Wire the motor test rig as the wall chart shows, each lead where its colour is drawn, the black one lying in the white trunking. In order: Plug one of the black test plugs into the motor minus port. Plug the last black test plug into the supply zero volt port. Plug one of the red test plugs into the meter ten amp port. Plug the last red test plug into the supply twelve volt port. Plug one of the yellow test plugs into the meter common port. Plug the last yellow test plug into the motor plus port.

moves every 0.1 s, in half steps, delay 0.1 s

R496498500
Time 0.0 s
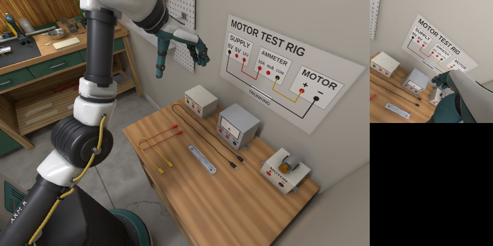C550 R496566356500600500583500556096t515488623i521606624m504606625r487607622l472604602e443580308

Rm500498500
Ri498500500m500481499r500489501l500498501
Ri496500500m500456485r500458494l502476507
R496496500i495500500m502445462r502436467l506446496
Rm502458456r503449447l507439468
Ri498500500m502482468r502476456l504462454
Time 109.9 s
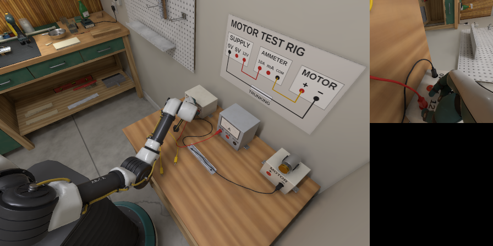C550 R510675422556572540441502580015t515526624i515569625m507543572r490541563l478540557e451656324

R494488496
Rl500500501
Rr500499501l500499501
hold
R500496498
R502496496 B499499502
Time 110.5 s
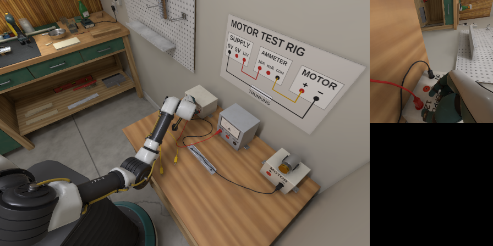C550 R509673421556572540441502580015t515526624i515569625m507543574r490540566l478539560e451656324

R506496496 B498499505
R510496493500502500500 B497498507
R513496491500504500500 B496497509
R517496489502506500500 B495496511
R521496485502506500500 B495496514
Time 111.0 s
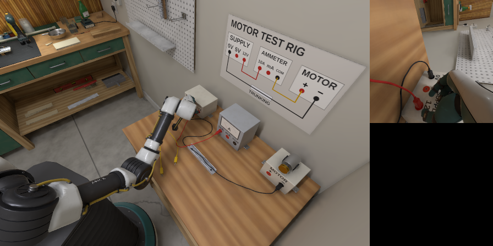C550 R509673421556572540440502580015t515526624i515569625m507543574r490540566l478539560e452656323

R525496482500506500500 B494495516
R527496484500508500500 B493494518
R529496482500508500500 B492494519
R533496480500510498500 B491494521
R535496478500510498500 B491493522
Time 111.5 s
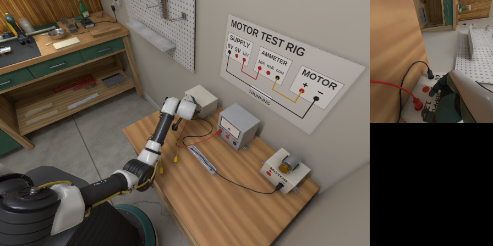C550 R509673421556572541440501580015t515526624i515569625m507543574r490540566l478539560e454656322

R535496478500510500500 B491492523
R539496476500510500500 B491492524
R541498477500510500500 B490492524
R541496477500510500500 B490492525
R541496475500510500500 B489492525
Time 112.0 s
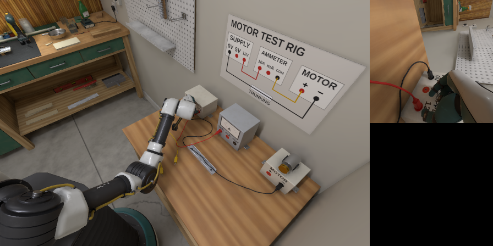C550 R509673422556572541440501580015t515526624i515569625m507543574r490540566l478539560e457655319

R539494476500510498500 B490492525
R539496476500512498500 B490492525
R539494478500512500500 B490492525
R539498478500510500500 B490493523
R535496478500508500500 B491493522
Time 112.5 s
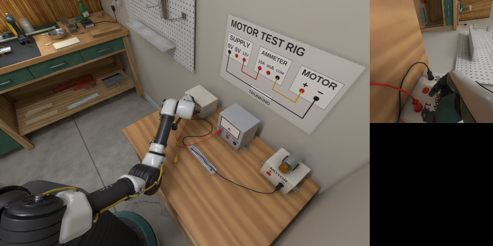C550 R508673422556572541440502580015t515526624i515569625m507543574r490540566l478539560e461655317

R533496480500508500500 B492493521
R531496482500508500500 B492494520
R531496482500508498500 B492494518
R525496482500508498500 B493495516
R521494485500506500500 B494495514
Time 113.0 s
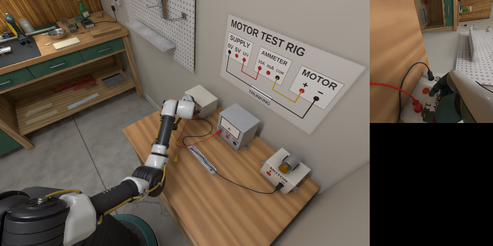C550 R508673422556572541439502579015t515526624i515569625m507543574r490540566l478539560e464655315

R519496489500506500500 B495496512
R515496491 B496497510
R511496491500504500500 B497498508
R506496494 B498498506
hold
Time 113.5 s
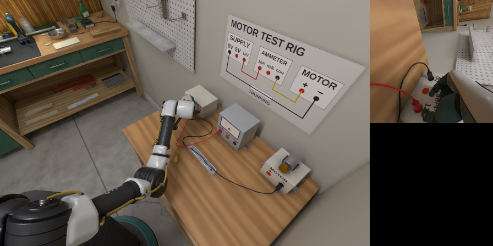C550 R508673422556572541440502580015t515526624i515569625m507543574r490540566l478539560e466655315

hold
R500496498
hold
hold
R498498498
hold
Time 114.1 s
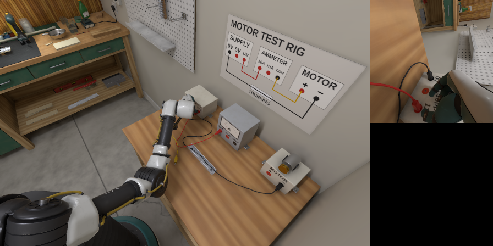C550 R508673422556572541439502580015t515526624i515569625m507543574r490540566l478539560e466655315

Re498488498
Re496480498
Re494470496
R496500496e492468497
Re492464497
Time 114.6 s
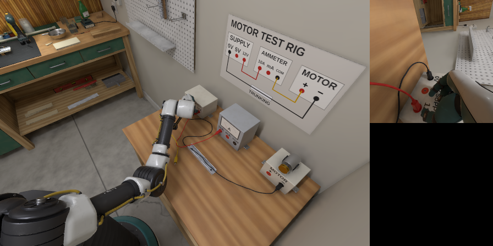C550 R508673423556572541439502580015t515526624i515569625m507543574r490540566l478539560e466652314

Re492460498
Re492454498
Re490450501
Re490446501
Re490446503
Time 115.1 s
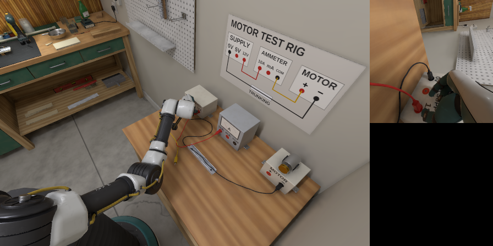C550 R508673423556572541439502580015t515526624i515569625m507543574r490540566l478539560e463642313

Re492446504
Re492446506
R498496498e493444508
R498494498e495442510
Re495446510
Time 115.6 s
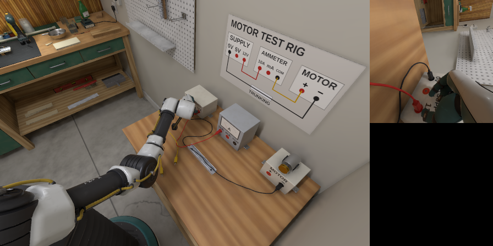C550 R508673422556572541439502580015t515526624i515569625m507543574r490540566l478539560e461630314

Re495452510
Re497460510
Re499466510
R498494498e500472508
Re500480506
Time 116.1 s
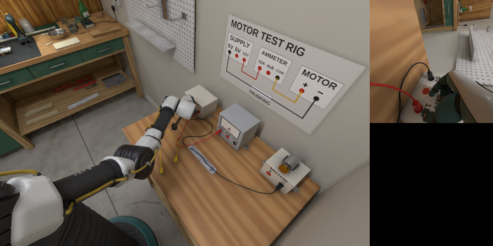C550 R508673423556572541439502580015t515526624i515569625m507543574r490540566l478539560e460620316

hold
hold
hold
R491494485498510500500
R484496473498522500500
